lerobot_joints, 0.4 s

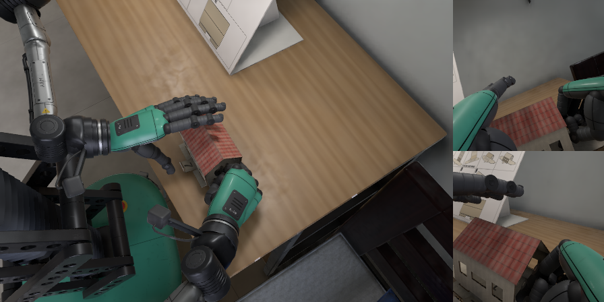R joints 4 40 -31 104 89 -30 -25, 405 -54 12, -4 64 -77, 82 46 34, 0, tips 21 44 81, 19 41 122, 6 43 74, -10 40 66, -22 39 60. L joints 24 31 -85 122 -49 -84 104, 351 -21 61, 56 -23 -79, -83 -19 -53, 96, tips 15 1 124, 27 -143 97, 4 -153 102, -17 -145 97, -38 -123 85. Torso joints 298. Base. Camera 362 -306 659, 9 41 -91, 96 -28 -3
{"right_j1.pos": 4.5, "right_j2.pos": 40.2, "right_j3.pos": -31.3, "right_j4.pos": 103.9, "right_j5.pos": 88.8, "right_j6.pos": -30.1, "right_j7.pos": -25.5, "right_grip.pos": 0, "right_thumb_x.pos": 20.9, "right_thumb_y.pos": 43.9, "right_thumb_z.pos": 80.5, "right_index_x.pos": 19.2, "right_index_y.pos": 41.4, "right_index_z.pos": 121.5, "right_middle_x.pos": 6.0, "right_middle_y.pos": 43.1, "right_middle_z.pos": 74.4, "right_ring_x.pos": -9.9, "right_ring_y.pos": 40.3, "right_ring_z.pos": 66.4, "right_little_x.pos": -22.3, "right_little_y.pos": 38.6, "right_little_z.pos": 60.0, "left_j1.pos": 24.5, "left_j2.pos": 31.0, "left_j3.pos": -85.5, "left_j4.pos": 121.9, "left_j5.pos": -48.5, "left_j6.pos": -83.6, "left_j7.pos": 103.9, "left_grip.pos": 100, "left_thumb_x.pos": 15.1, "left_thumb_y.pos": 0.5, "left_thumb_z.pos": 124.5, "left_index_x.pos": 27.1, "left_index_y.pos": -143.2, "left_index_z.pos": 97.1, "left_middle_x.pos": 4.5, "left_middle_y.pos": -153.4, "left_middle_z.pos": 101.7, "left_ring_x.pos": -17.2, "left_ring_y.pos": -144.5, "left_ring_z.pos": 97.1, "left_little_x.pos": -38.4, "left_little_y.pos": -123.0, "left_little_z.pos": 85.2, "t1.pos": 297.5, "forward.pos": 0.0, "left.pos": 0.0, "turn_left.pos": 0.0}

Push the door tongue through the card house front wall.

{"right_j1.pos": 4.4, "right_j2.pos": 39.9, "right_j3.pos": -31.6, "right_j4.pos": 103.0, "right_j5.pos": 88.7, "right_j6.pos": -30.2, "right_j7.pos": -26.2, "right_grip.pos": 0, "right_thumb_x.pos": 20.9, "right_thumb_y.pos": 44.0, "right_thumb_z.pos": 80.6, "right_index_x.pos": 20.3, "right_index_y.pos": 32.4, "right_index_z.pos": 117.4, "right_middle_x.pos": 6.0, "right_middle_y.pos": 43.2, "right_middle_z.pos": 74.3, "right_ring_x.pos": -10.2, "right_ring_y.pos": 39.8, "right_ring_z.pos": 66.7, "right_little_x.pos": -22.3, "right_little_y.pos": 38.6, "right_little_z.pos": 60.0, "left_j1.pos": 24.5, "left_j2.pos": 31.2, "left_j3.pos": -85.4, "left_j4.pos": 121.7, "left_j5.pos": -48.4, "left_j6.pos": -83.3, "left_j7.pos": 104.2, "left_grip.pos": 100, "left_thumb_x.pos": 15.3, "left_thumb_y.pos": 0.0, "left_thumb_z.pos": 124.5, "left_index_x.pos": 27.1, "left_index_y.pos": -143.2, "left_index_z.pos": 97.1, "left_middle_x.pos": 4.5, "left_middle_y.pos": -152.8, "left_middle_z.pos": 102.3, "left_ring_x.pos": -17.2, "left_ring_y.pos": -144.5, "left_ring_z.pos": 97.1, "left_little_x.pos": -38.5, "left_little_y.pos": -123.0, "left_little_z.pos": 85.2, "t1.pos": 297.3, "forward.pos": 0.0, "left.pos": 0.0, "turn_left.pos": 0.0}
